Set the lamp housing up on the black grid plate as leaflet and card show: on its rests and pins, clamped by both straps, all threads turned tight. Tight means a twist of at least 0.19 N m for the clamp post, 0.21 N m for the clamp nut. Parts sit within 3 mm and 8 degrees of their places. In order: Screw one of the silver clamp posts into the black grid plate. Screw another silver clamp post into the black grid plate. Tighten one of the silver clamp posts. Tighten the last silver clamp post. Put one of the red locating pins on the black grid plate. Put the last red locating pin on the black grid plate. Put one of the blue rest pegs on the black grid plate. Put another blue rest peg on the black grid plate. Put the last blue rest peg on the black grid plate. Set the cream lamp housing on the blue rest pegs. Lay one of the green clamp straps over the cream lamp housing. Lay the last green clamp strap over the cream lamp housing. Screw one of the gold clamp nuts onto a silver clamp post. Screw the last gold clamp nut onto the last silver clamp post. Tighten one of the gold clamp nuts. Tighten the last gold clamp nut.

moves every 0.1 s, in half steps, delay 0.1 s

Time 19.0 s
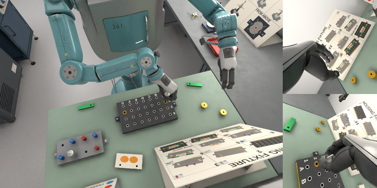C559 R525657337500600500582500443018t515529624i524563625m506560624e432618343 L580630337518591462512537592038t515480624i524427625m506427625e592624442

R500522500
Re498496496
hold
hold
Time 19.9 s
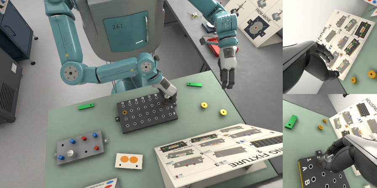C559 R525660337502600503582500443018t515529624i524563625m506560624e430619343 L580630337518590462512537592038t515480624i524427625m506427625e592624442

hold
R500502500501500499500
R500502500
R500504500
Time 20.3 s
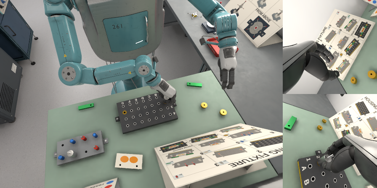C559 R524660336504600506582500443018t515529624i524563625m506560625e429619343 L580630337518591462512537592038t515480624i524427625m506427625e592624442

R500506500
R500506500
R501506499
R501508499
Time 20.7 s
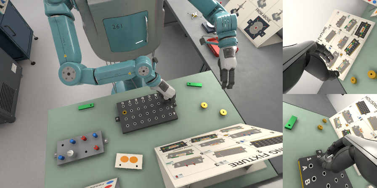C559 R524661336504600505582500443018t515528624i524562625m506560625e429620344 L580630337518590462512537592038t515480624i524427625m506427625e592624442

hold
hold
R500494500
R500484500
R501484499
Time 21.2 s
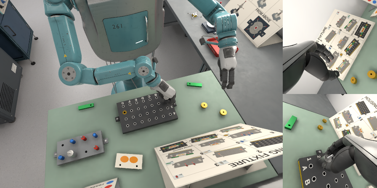C559 R524661336504600506582500443018t515528624i524562625m506560625e429619343 L580630337518591462512537592038t515480624i524427625m506427625e592624442

hold
hold
hold
hold
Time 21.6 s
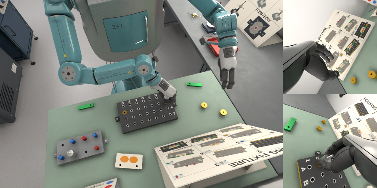C559 R524659336505600505582499443018t515528624i524562625m506560625e429619343 L580630337518590461512537592038t515480624i524427625m506427625e592624442

hold
hold
R497502500
hold
R499500501
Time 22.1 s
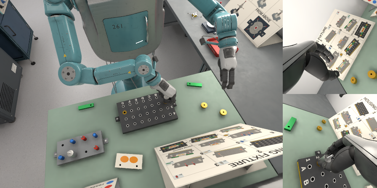C559 R524659336504600505582500443018t515528624i524562625m506560625e429619343 L580630337518591462512537592038t515480624i524427625m506427625e592624442

hold
hold
R501502499
hold
R501504499
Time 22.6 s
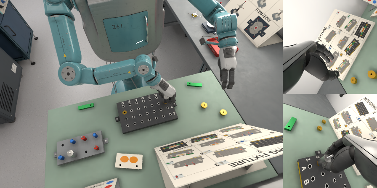C559 R524660336504600505582500443018t515528624i524562625m506560625e429619343 L580630337518591462512537592038t515480624i524427625m506427625e592624442

R501504501
R501506501
R500508500
R500508500
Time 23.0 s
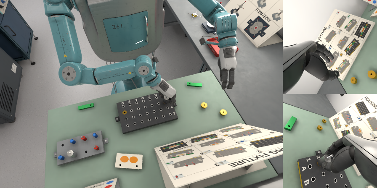C559 R524661336504600506582500443018t515528624i524562625m506560625e429620344 L580630337518591462512537592038t515480624i524427625m506427625e592624442

R501506499
hold
R500506500
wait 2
Rt501508499i499495499m500499500
Rt501500500i500499500m500499500
R501504499t500499500i500501500m500501500
Rt500499500i500502500m500502500
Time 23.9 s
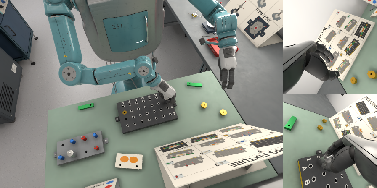C559 R524661336504600505582500443020t515526624i524563626m506560625e429620344 L580630337518591462512537592038t515480624i524427625m506427625e592624442

R500504500t500499500i500503500m500503500
R499498499t500498500i500503500m500503500
R497478497t500492500i500509500m500511501
R491456495497500497500t501493500
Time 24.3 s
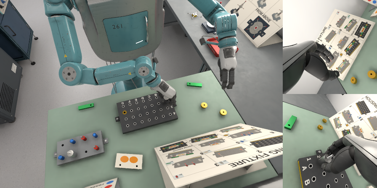C559 R524660336504600505582500443028t514523624i524567626m506565625e429619343 L580630337518591462512537592038t515480624i524427625m506427625e592624442

R466456483488498495500t501497500m500508500
R439468469480498490500
R417486455474498484500e394498496
R406498449471496482500t500501500
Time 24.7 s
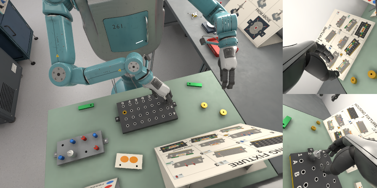C559 R513653329512599492582486445038t515520624i524573626m506573625e415618341 L580630337518591461512537592038t515480624i524427625m506427625e592624442

R402502447469496483500
R402502447471496485500
R403502446477496490500
R405504444486496498500e406462521
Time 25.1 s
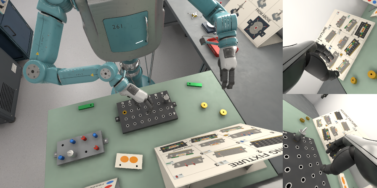C559 R493653317523594473581466452038t515520624i524573626m506573625e389616347 L580630337518590461512537592038t515480624i524427625m506427625e592624442

R406502443495498506500e423444509
R407502441503498511500
R409500440508496515500
R407500439511496518500
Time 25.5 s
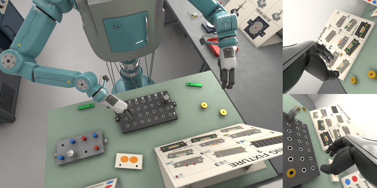C559 R473653305517595473585472454038t515520624i524573626m506573625e375604348 L580630337518590461512537592038t515480624i524427625m506427625e592624442

R407500439512498516500
R406500440514498515500
R406500440513496512500
R406500440515496510500
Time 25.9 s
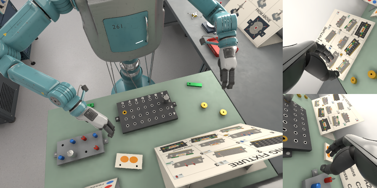C559 R453653292507598482588485455038t515520624i524573626m506573625e369592349 L580630337518590461512537592038t515480624i524427625m506427625e592624442

R407500441516496509500
R409500440516494506500
R409500440516494506500
R413506444516494506500
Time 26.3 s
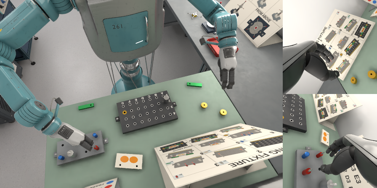C559 R432653280502600494590495456038t515520624i524573626m506573625e369590348 L580630337518590462512537592038t515480624i524427625m506427625e592624442

R437522460512496505500
R462540477507498504500
R482546490
R493542496e512512495
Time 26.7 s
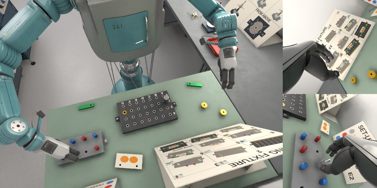C559 R423660274500600500591500458038t515520624i524573626m506573625e374594345 L580630337518591462512537592038t515480624i524427625m506427625e592624442

R499526499
hold
hold
hold
hold
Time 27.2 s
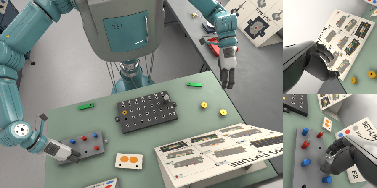C559 R423663274500600500591500458038t515520624i524573626m506573625e375594345 L580630337518591462512537592038t515480624i524427625m506427625e592624442

hold
R501498501
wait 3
Rt500505500i500494500m501496500 Lt500498500m500501500
R501502499 Lt500493499i500502500m500503499
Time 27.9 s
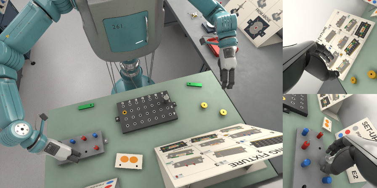C559 R423663274500600500591500458036t515521624i524572626m506572625e375594345 L580630337518591462512537592038t515480624i524427625m506427625e592624442

Rt500505500i500494500m500496500 Lt500498500i500501500m500501500
Rt500504500i500494500m500496500 Lt500501500
Rt500499500i500494500m500496500
Ri500494500m500496500
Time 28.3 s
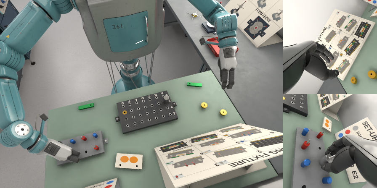C559 R423663274500600500591500458025t515525625i524564626m507567625e375594344 L580630337518591462512537592035t515478624i524428625m506428625e592624442

Ri500494500m500496501
Ri500494500m500496501
Ri500499499m500495500
Rm500494499
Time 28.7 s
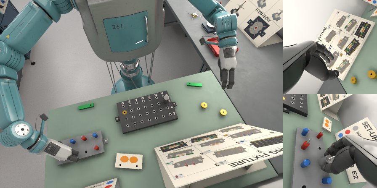C559 R423663274500600500591500458023t515523625i524559626m507562626e375594344 L580630337518591462512537592035t515478624i524428625m506428625e592624442

Rm500494500
Rt500503500i500499500m500499500
Rt500509498i499496499m500498498
Rt501515497i499494499m499495497
